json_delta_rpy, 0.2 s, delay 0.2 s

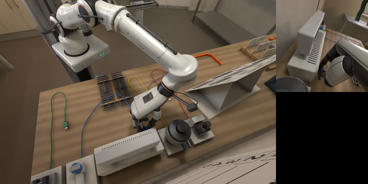R 779 -86 63, 21 -15 -97, -57 -82 0, 2, tips 16 51 175, 23 85 178, 10 64 89, -14 61 80, -31 59 72. Base. Camera 878 -240 604, -39 41 -82, 72 69 0

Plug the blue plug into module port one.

{"arm": {"position": {"x": -1.9, "y": 0.9, "z": 4.2}, "rotation": {"roll": 0.0, "pitch": 0.1, "yaw": -0.1}, "grip": 0.04, "thumb": {"thumb_x": -1.0, "thumb_y": -3.8, "thumb_z": 0.7}, "index": {"index_x": -0.6, "index_y": 4.2, "index_z": 1.1}}, "base": {"forward": 0.3, "left": -0.1, "turn_left": 0.0}}
